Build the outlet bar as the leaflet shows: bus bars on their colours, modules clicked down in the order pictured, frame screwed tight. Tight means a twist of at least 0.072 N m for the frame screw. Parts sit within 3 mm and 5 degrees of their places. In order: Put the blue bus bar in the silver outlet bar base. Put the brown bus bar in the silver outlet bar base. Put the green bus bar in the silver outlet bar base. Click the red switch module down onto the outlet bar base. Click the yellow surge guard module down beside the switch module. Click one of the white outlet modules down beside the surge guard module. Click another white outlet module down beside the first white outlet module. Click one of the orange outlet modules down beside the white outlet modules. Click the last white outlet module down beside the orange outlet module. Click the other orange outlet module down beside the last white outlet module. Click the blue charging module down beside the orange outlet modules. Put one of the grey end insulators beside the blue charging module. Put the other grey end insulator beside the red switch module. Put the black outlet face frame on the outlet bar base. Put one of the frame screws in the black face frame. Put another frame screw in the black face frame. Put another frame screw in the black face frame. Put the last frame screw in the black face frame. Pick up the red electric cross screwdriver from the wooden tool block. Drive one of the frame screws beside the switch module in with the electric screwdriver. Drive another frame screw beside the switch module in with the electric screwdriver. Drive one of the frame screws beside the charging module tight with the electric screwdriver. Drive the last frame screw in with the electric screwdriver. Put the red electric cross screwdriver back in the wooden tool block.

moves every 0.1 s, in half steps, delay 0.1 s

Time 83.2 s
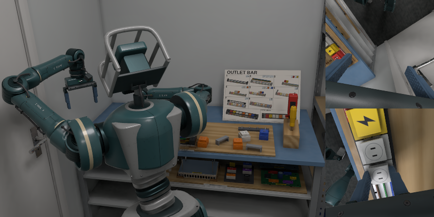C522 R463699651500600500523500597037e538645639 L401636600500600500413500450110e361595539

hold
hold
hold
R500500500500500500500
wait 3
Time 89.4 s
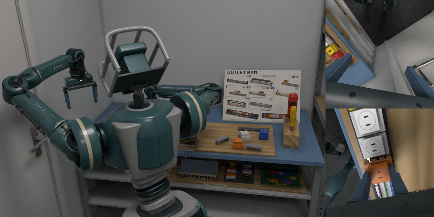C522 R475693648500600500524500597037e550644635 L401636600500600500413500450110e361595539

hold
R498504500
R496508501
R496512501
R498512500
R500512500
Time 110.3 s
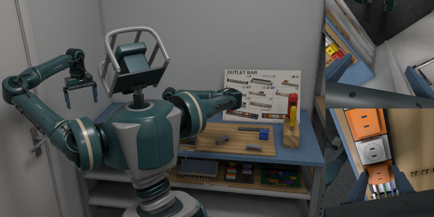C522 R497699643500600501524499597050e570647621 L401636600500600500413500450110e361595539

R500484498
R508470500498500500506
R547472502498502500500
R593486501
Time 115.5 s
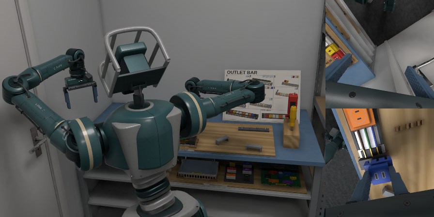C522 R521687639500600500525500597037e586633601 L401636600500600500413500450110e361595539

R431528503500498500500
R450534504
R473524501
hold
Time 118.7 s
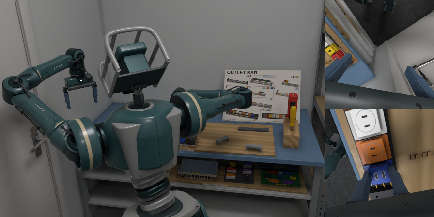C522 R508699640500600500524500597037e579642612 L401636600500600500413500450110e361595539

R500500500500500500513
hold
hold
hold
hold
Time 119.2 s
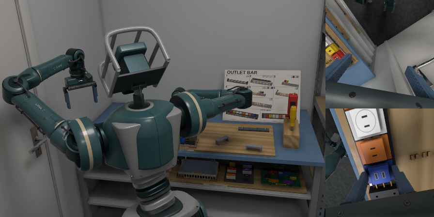C522 R509699640500600500524500597050e579642612 L401636600500600500413500450110e361595539

R500490500
R502474500500500500538
R531470500500512500500
R576482494498528500500
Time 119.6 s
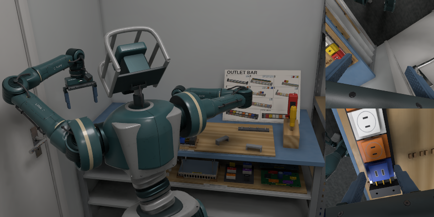C522 R511695640500600500527500596068e581640610 L401636600500600500413500450110e361595539

R610492489498544500500
R621498487500552500500
R620498489500556500500
R618500491500556500500e519438402
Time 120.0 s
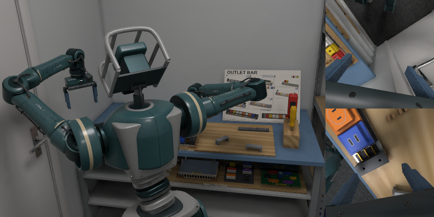C522 R535694637500600500559500581088e590622588 L401636600500600500413500450110e361595539

R607504492500550500500
R595512491500542500500
R578520493500528498500
R561526495500512498500
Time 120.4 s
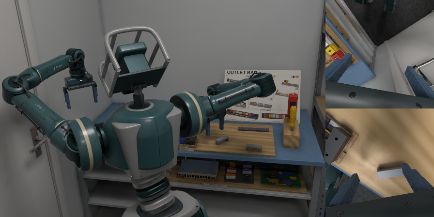C522 R555696635500600500580500559088e591615574 L401636600500600500413500450110e361595539

R540522498
hold
hold
hold
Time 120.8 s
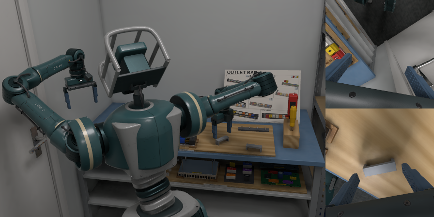C522 R561699635500600500581500559088e591614573 L401636600500600500413500450110e361595539

R500500500
hold
R500506500
R499530504500502500500
R499546506500502500460
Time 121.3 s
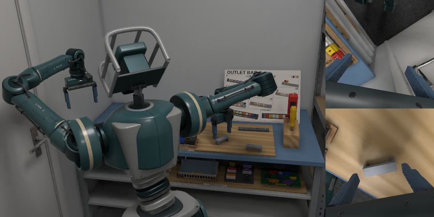C522 R560701635500600500581500558088e591614574 L401636600500600500413500450110e361595539

R499534504500502500460
R500512502500500500460
R500500500500500500460
R500500498500500500490
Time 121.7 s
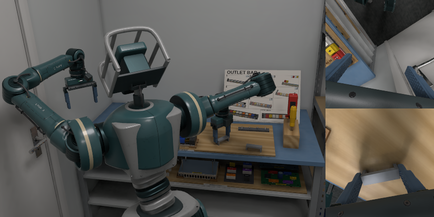C522 R560706636500600500581500558072e591615577 L401636600500600500413500450110e361595539

R500500500500500500490
R500490500500500500490
R500452500e502496478
R492420500500496500500
R456426501500480500500
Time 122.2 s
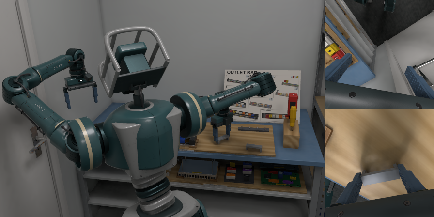C522 R560699636500600500581500558072e591614573 L401636600500600500413500450110e361595539

R419454502500460500500
R398478505498446500500
R396490505498442500500
R398494503500442502500
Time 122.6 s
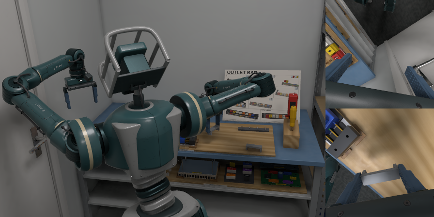C522 R543690637501600500561500580072e591619583 L401636600500600500413500450110e361595539

R404498503500446502500
R415502503500456500500
R427510504500468500500
R446522503500482500500
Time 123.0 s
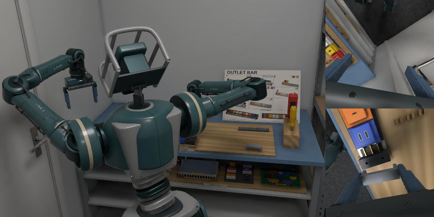C522 R524690637500600500529500596072e587630599 L401636600500600500413500450110e361595539

R465528501
R481520501
hold
hold
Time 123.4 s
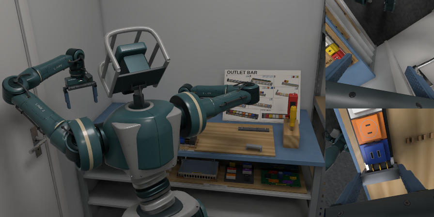C522 R517694638501600500524500597072e585635604 L401636600500600500413500450110e361595539

hold
R500502500
R496506501
R493508502
R496510501
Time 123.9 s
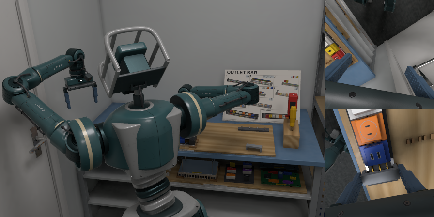C522 R517695638500600500524500597072e584636605 L401636600500600500413500450110e361595539

R500512500
R502512500
R502510500
R502510500
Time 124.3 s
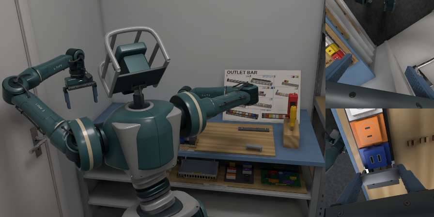C522 R517698638501600500524500597072e584636605 L401636600500600500413500450110e361595539

R500512500
R500512500
R500512500
R500512500
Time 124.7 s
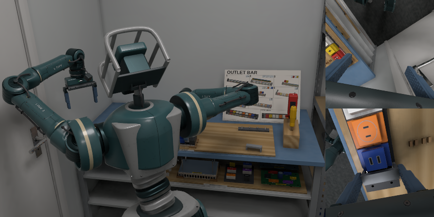C522 R517700638501600500524500597072e584636605 L401636600500600500413500450110e361595539

R500512500
R500500500
hold
hold
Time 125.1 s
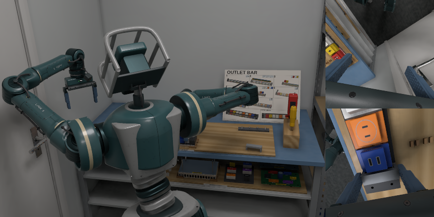C522 R517701638500600500524500597072e584636605 L401636600500600500413500450110e361595539

hold
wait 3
R500502498
hold
R500504498
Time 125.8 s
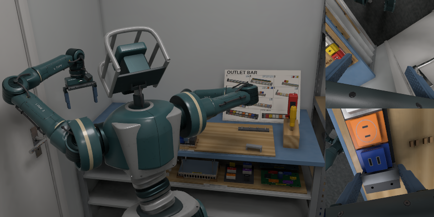C522 R517701638500600500524500597072e584636605 L401636600500600500413500450110e361595539

R500504500
R500506500
R500506500
R500508500
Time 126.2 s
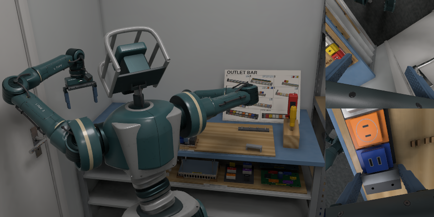C522 R517702638500600500524500597072e584636605 L401636600500600500413500450110e361595539

R500510500
R500510500
R500510500
R500500502
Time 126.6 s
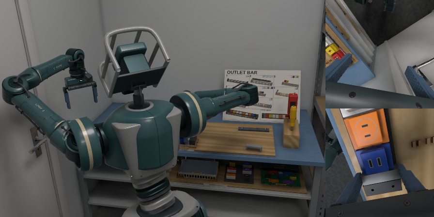C522 R517703638500600500524500597072e584636605 L401635600500600500413500450110e361595539

hold
hold
hold
hold
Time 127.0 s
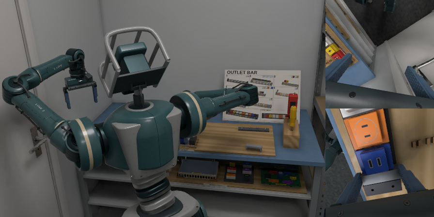C522 R517703638501600500524500597072e584637605 L401636600500600500413500450110e361595539

hold
R500502500502500500513
hold
hold
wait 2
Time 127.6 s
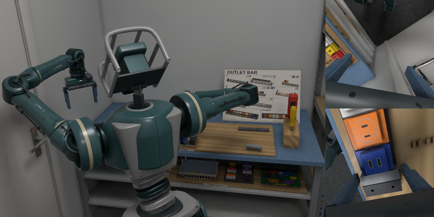C522 R517703638500600501524499597085e584636605 L401636600500600500413500450110e361595539

R500480500
R502450500500500500503
R531446491500486500500
R574468476498464500500
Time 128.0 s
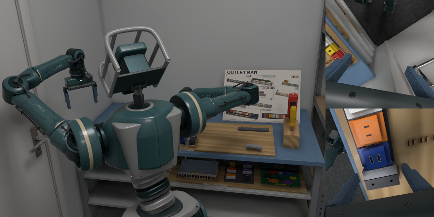C522 R519695637500600501521499598088e586633602 L401636600500600500413500450110e361595539

R609488462498444500500
R620496458500434502500
R622498459500430502500e511424369
R621498461500430500500
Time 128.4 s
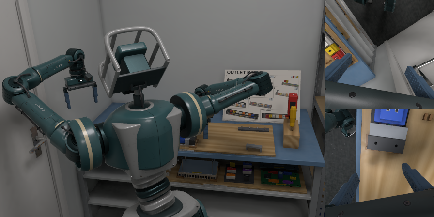C522 R543694629500600500476500597088e591613576 L401636600500600500413500450110e361595539

R621500463500428500500
R621500461500426500500
R619500460500428500500
R617500462500430498500
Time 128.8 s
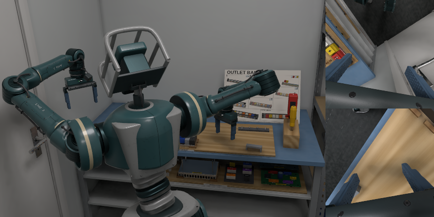C522 R569694621499600501431499573088e589607554 L401636600500600500413500450110e361595539

R608504465500436498500e494516443
R597512469499444498500
R581520473499462498500
R563526481500482498500
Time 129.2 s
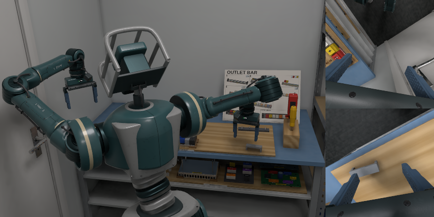C522 R589696614500600500409500541088e588610544 L401636600500600500413500450110e361595539

R540522488
hold
R504502499498500500500
hold
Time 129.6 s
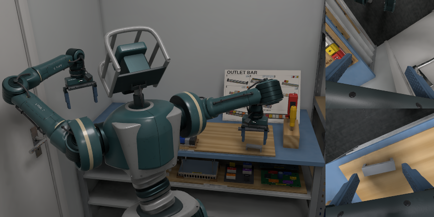C522 R595699612500600500408500539088e588612544 L401636600500600500413500450110e361595539

hold
R500516502
R501540504500498500460
R503544505500498500460
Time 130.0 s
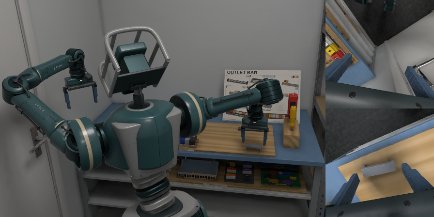C522 R595703612500600500408500539082e589613546 L401636600500600500413500450110e361595539

R503522503500500500460
R500504500500500500460
R500502500500500500490
R500474500500500500490
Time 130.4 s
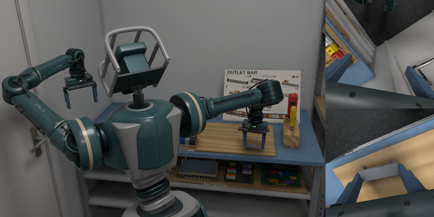C522 R595705613500600500408500539072e590614547 L401636600500600500413500450110e361595539

R500432500500500500490e486482474
R469418507500506500500e485474478
R423438520500516500500e491474504
R387468531500524500500e498476531
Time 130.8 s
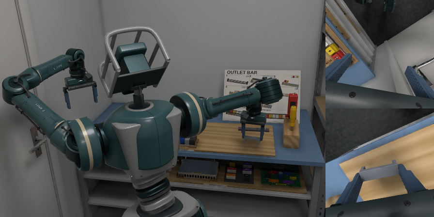C522 R588692614500600500410500544072e587609544 L401635600500600500413500450110e361595539

R373488536500528500500e506484551
R371496535500530500500e510492566
R372498534500530502500e513504580
R371498535500530502500
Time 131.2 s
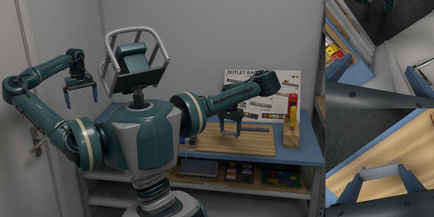C522 R561690622501600500421501561072e589607558 L401636600500600500413500450110e361595539

R371500535500532502500
R371500535500532500500
R373500536502532500500
R375500536502530500500
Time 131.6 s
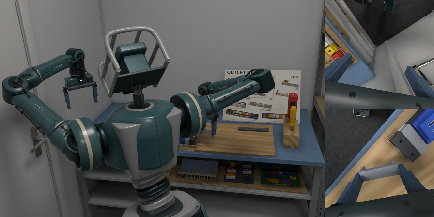C522 R534690630501600500437501578072e590615583 L401636600500600500413500450110e361595539

R376500535501530502500
R378500535500530502500
R378500533500530500500e419644632
R376500535502530500500e396620618
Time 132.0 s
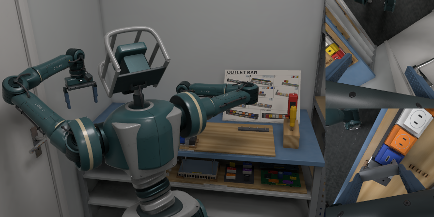C522 R508690637500600499456501590072e579643612 L401636600500600500413500450110e361595539

R371498535502530500500e376588605
R369500535500532500500e374550590
R369500535500532500500e378510576
R371500535502530500500e383482563
